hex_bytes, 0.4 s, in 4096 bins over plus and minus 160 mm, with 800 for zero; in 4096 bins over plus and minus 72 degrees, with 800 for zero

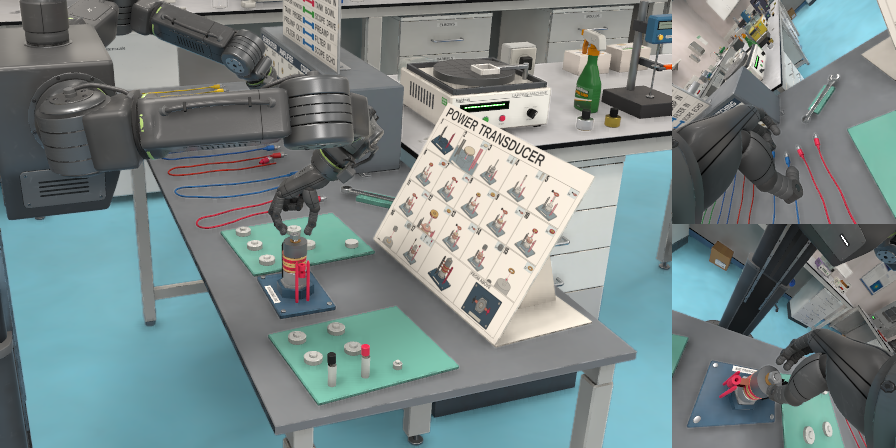R -59 619 1353, -2 100 0, -99 -2 11, 29, tips 13 18 104, 20 59 105, 5 60 105, -8 33 55, -18 32 50. L -95 571 1741, 0 100 -1, -75 -1 -66, 32, tips 12 -9 91, 13 -70 91, 6 -37 62, -8 -34 55, -18 -33 50. Base. Camera 753, 1 41 91, 100 -2 0

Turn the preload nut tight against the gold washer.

8067F784C800800800BC180083D7F28027DB7F18007D67F180180C8067FC80C800800800800800800800992800800800800800800800800800800800800800800800800800800
